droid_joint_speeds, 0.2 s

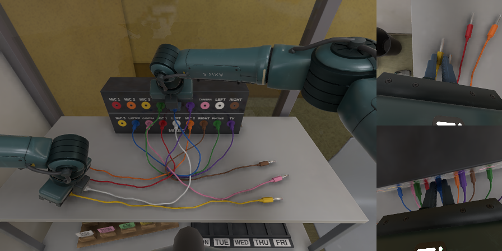R joints 99 2 -103 70 -105 72 -108, 595 44 941, 47 -1 -88, 0 -100 1, 13. L joints 99 56 -125 127 -117 91 -28, 362 326 828, 10 47 -88, 98 -21 0, 12. Torso joints 346. Base. Head 0 41. Camera 114 0 1282, 75 0 -66, 0 -100 0

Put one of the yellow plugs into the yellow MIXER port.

[0.01, 0.01, 0.00, 0.03, 0.00, 0.01, 0.01, 1.00, 0.01, 0.01, 0.00, 0.02, 0.00, 0.01, 0.00, 1.00, 0.000, -0.002, 0.000, 0.00, 0.00, 0.00]
